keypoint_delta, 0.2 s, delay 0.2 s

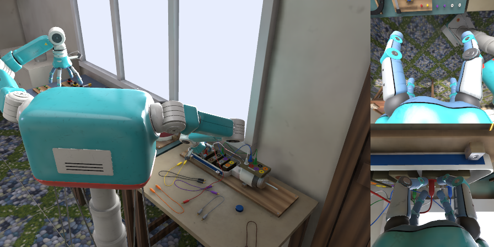R 121 970 1371, 46 77 45, -10 -46 88, 29, tips 0 -20 121, 21 0 122, 0 23 123, -22 0 123. L -557 572 1367, 0 100 1, 100 0 -5, 126, tips 0 73 123, 73 0 123, 0 -73 123, -73 0 123. Base. Camera 1046, 1 50 87, 100 -2 0

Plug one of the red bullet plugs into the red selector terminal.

R499502498498491519502512479t500509496i485500493m500481492r519500491 L500500501501500499501500499
